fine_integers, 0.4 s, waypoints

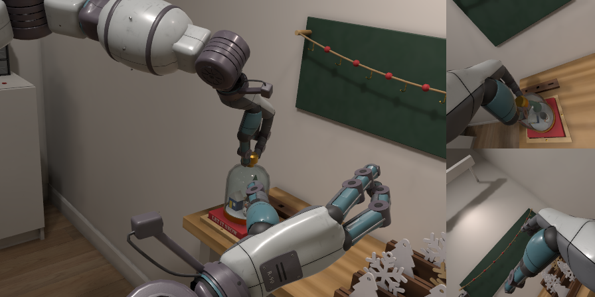R 741 -206 317, 65 75 12, 70 -65 30, 119, tips 21 -14 152, 30 130 154, 6 130 155. L 895 217 179, 1 2 -100, -84 -54 -2, 14, tips 22 -34 153, 23 -81 154, 9 -55 81. Camera 409 -632 557, 41 84 -35, 91 -41 8
74109,-20592,31675,-15394,-10237,-20109,11900,2129,-1356,15191,2994,12957,15361,575,13024,15452,89535,21732,17878,-27318,14989,69,1351,2235,-3429,15294,2300,-8138,15427,908,-5501,8092

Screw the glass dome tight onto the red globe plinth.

74121,-20555,31693,-15400,-10220,-20118,11900,2125,-1353,15192,2996,12954,15362,572,13023,15453,89530,21782,17977,-20425,23698,-241,0,2335,-5693,14600,2612,-6050,14803,906,-5500,7897
